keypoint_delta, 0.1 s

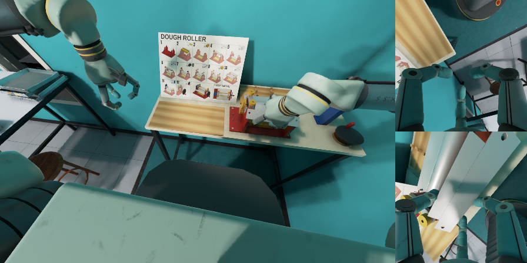R 268 398 339, 8 88 47, -15 47 -87, 63, tips 0 -53 147, 24 21 145, -26 20 145. L -257 315 346, 1 100 0, -13 0 -99, 35, tips 0 26 133, 22 -13 132, -22 -13 133. Base. Camera 513, 0 83 57, 100 0 0

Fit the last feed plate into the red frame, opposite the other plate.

R499506499495510483504489523t500516498i494489497m504492498 L500500500500500495501500504t500500500i500500500m501500500 B500500500
